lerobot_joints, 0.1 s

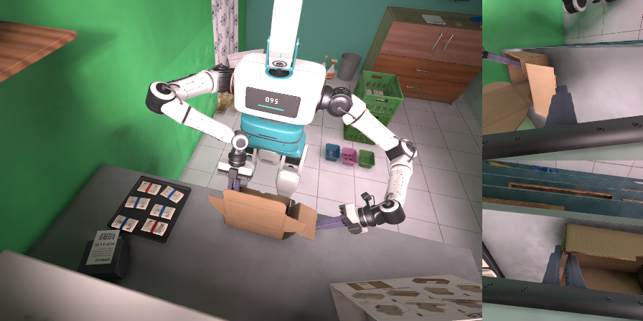R joints 106 21 -119 126 -121 69 -68, 423 -61 36, 46 4 -89, -3 100 3, 9. L joints 10 64 -13 99 -67 73 -163, 427 264 40, 14 -77 -62, -11 61 -78, 0. Torso joints 309. Base. Camera 906 124 878, -63 -20 -75, -32 95 2
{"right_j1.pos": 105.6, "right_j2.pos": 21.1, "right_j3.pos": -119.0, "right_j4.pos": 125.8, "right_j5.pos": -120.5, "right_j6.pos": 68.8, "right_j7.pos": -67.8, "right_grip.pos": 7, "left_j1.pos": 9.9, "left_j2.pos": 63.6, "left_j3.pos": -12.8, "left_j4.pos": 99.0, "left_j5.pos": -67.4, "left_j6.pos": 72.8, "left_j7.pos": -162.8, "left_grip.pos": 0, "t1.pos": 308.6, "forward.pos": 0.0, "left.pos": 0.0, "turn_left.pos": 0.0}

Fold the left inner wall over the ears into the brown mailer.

{"right_j1.pos": 105.7, "right_j2.pos": 19.8, "right_j3.pos": -118.8, "right_j4.pos": 124.8, "right_j5.pos": -119.3, "right_j6.pos": 69.7, "right_j7.pos": -68.2, "right_grip.pos": 5, "left_j1.pos": 10.9, "left_j2.pos": 64.9, "left_j3.pos": -12.0, "left_j4.pos": 101.3, "left_j5.pos": -67.1, "left_j6.pos": 72.9, "left_j7.pos": -160.9, "left_grip.pos": 0, "t1.pos": 308.6, "forward.pos": 0.0, "left.pos": 0.0, "turn_left.pos": 0.0}
